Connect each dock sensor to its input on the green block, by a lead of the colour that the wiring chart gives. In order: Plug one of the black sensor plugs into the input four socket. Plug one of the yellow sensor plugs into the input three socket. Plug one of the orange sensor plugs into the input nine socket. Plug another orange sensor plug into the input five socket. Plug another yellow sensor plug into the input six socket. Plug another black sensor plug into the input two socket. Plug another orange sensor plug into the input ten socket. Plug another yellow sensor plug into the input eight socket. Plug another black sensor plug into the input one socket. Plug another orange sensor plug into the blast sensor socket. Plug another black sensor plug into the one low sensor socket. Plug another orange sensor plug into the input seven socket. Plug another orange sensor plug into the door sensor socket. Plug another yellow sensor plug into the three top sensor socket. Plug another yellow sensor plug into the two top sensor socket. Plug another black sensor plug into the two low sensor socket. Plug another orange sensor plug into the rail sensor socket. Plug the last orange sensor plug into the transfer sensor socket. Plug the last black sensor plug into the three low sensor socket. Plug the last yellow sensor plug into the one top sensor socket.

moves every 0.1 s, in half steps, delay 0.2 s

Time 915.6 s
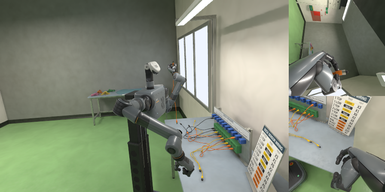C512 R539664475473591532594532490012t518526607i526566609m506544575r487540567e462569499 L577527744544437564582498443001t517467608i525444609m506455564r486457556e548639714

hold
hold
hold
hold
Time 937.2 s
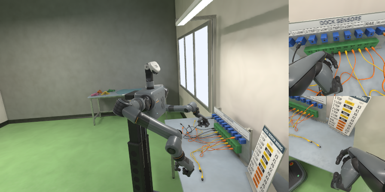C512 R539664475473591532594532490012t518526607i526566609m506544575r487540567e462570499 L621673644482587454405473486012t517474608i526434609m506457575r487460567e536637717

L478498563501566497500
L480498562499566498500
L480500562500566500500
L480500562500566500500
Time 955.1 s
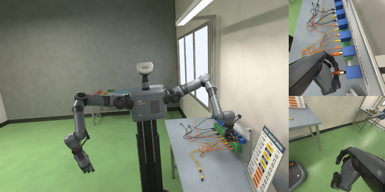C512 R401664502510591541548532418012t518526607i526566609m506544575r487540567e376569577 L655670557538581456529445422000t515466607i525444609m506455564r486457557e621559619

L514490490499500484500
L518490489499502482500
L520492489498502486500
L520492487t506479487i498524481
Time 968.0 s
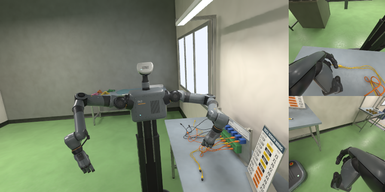C512 R401664501510591541548532418012t518526607i526566609m506544575r487540567e376569577 L599661541513583555578457545012t517473608i526434609m506456575r487460567e625600611

L447500477493436507500
L445500477493436505500
L445500477493434503500
L445498477491434503500
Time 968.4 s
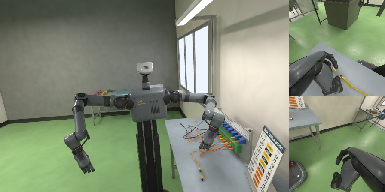C512 R401664501510591541548532418012t518526607i526566609m506544575r487540567e376569577 L586660535483585550549463579012t517473608i526434609m506456575r487460567e626598616

L443500478491434503500
L443500478492436501500
L440500480492436499500
L440500480490436498500
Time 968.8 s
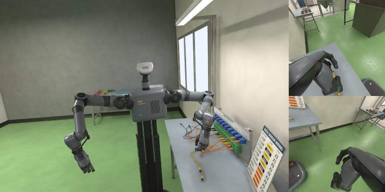C512 R401664501510591541548532418012t518526607i526566609m506544575r487540567e376569577 L573660530461586532505467594012t517473608i526434609m506456575r487460567e626595621

L439500478490434498500
L439498478490434498500
L439498478492434497500
L441498478493438495500
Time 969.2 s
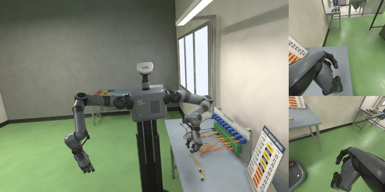C512 R401664502510591541548532418012t518526607i526566609m506544575r487540567e376569577 L561660524452588506460473587012t517473608i526434609m506456575r487460567e623608620

L443498478495446495500
L447500479497456495500
L454500482496468497500
L471500489498484498500
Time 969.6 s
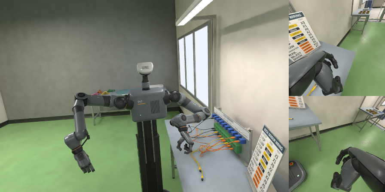C512 R401664501510591541548532418012t518526607i526566609m506544575r487540567e376569577 L548660518458589480424478562012t517473608i526434609m506456575r487460567e612630607

hold
hold
hold
hold
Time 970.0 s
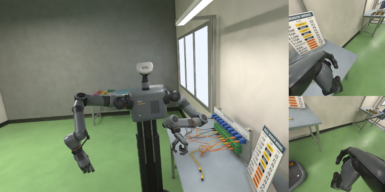C512 R401665501510591541548532418012t518526607i526566609m506544575r487540567e376569577 L542660515463589473416480550012t517473608i526434609m506456575r487460567e604637598

hold
B500500503
B500500513
B500500529
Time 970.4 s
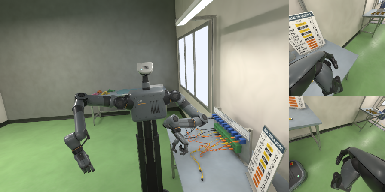C512 R401664501510591541548532418012t518526607i526566609m506544575r487540567e376569577 L542660515463589473416480550012t517473608i526434609m506456575r487460567e604637598

R504498499 L504500501 B500500546
L506500501 B500500558
B500500565
R502500499 B500500570
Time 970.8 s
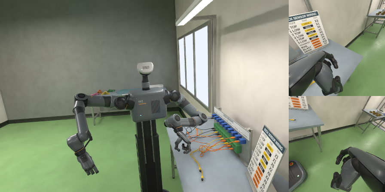C512 R410665495507591542554532422012t518526607i526566609m506544575r487540567e379569568 L550660519466589471412480544012t517473608i526434609m506456575r487460567e606637606

B500500572
B500500570
B500500565
B500500557
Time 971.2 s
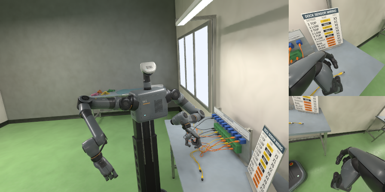C512 R439665480498591542569532435012t518526607i526566609m506544575r487540567e393570546 L570660533472589464405480525012t517473608i526434609m506456575r487460567e607636629

B500500546
B500500532
R496500502 B500500517
L496498499
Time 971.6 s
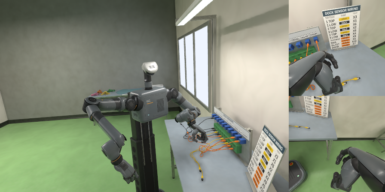C512 R466664472491591541579532448012t518526607i526566609m506544575r487540567e408570529 L585660547479589460402480508012t517473608i526434609m506456575r487460567e604636649

R494500501
L498500499
hold
hold
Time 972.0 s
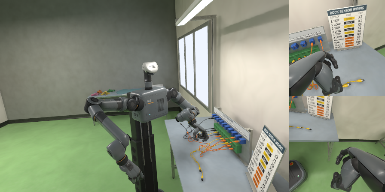C512 R470664471489591541581532450012t518526607i526566609m506544575r487540567e411569526 L587660550480589459402480505012t517473608i526434609m506456575r487460567e603637652

hold
L497526498
L494554495
L491574496
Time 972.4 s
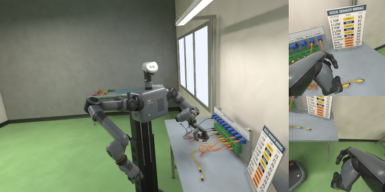C512 R470664471490591541581532450012t518526607i526566609m506544575r487540567e411569526 L587660550480589459402480505012t517473608i526434609m506456575r487460567e603637652

L491582496e487510510
L491590496e487510508
L495590496e484512508
L503590500e484512511
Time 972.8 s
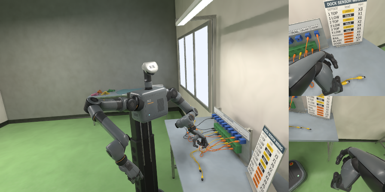C512 R469664471490591541581532450012t518526607i526566609m506544575r487540567e411569526 L585675549480589460402480505012t517473608i526434609m506456575r487460567e600639653

L511586506e488508513
L514574511e492504514
L517558511
L511534508
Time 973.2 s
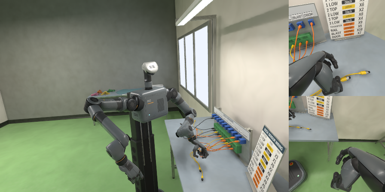C512 R469664471490591541581532450012t518526607i526566609m506544575r487540567e411569526 L586694549480589460402480505012t517473608i526434609m506456575r487460567e597641655

hold
L500500500
hold
L498502496
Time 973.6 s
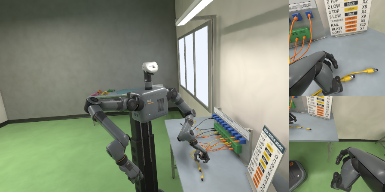C512 R470664471489591541581532450012t518526607i526566609m506544575r487540567e411569526 L588703550480589459402480505012t517473608i526434609m506456575r487460567e596642657

L488514486
L477528477500498500500
L477536477500496500500
L483538482500496500500
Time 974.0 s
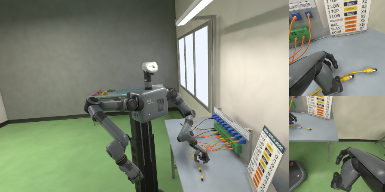C512 R470664471490591541581532450012t518526607i526566609m506544575r487540567e411569526 L587704549480589459402480505012t517473608i526434609m506456575r487460567e595643655

L492534491e491508486
L498526499
L500514500
hold
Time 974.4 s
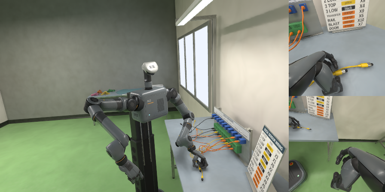C512 R469664471490591541581532450012t518526607i526566609m506544575r487540567e411569526 L583712545481589459402480503012t517473608i526434609m506456575r487460567e591647650

hold
Li500499501
hold
Lt500498500i500502501
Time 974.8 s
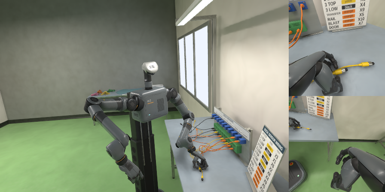C512 R470664471490591541581532450012t518526607i526566609m506544575r487540567e411569526 L583713545481589458402480503012t517473608i526434608m506456575r487460567e591647650

L500500500t500496500i500504501
L500498497500502500500t500496500
L500500497i500505500
L501502498t500498500i500505500
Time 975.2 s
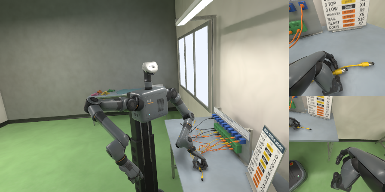C512 R470664471490591541581532450012t518526607i526566609m506544575r487540567e411569526 L583713545481589459402480503009t517472608i525436609m506456575r487460567e591647650

L500502500t500498500i500505500
Lt500503500i500505500
Li500506499
Lt500502499i499506499
